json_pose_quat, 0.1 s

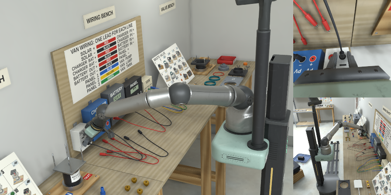R 707 371 95, 57 -1 -82, 1 100 0, 31. Base. Camera -273 1567 951, 43 -81 -39, -90 -44 -8
{"arm": {"position": [0.707, 0.371, 0.095], "rotation": [0.300, 0.004, 0.954, -0.003], "gripper": 0.031}, "base": [0.000, 0.000, 0.000]}

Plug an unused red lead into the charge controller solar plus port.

{"arm": {"position": [0.690, 0.368, 0.108], "rotation": [0.300, -0.005, 0.954, 0.000]}}
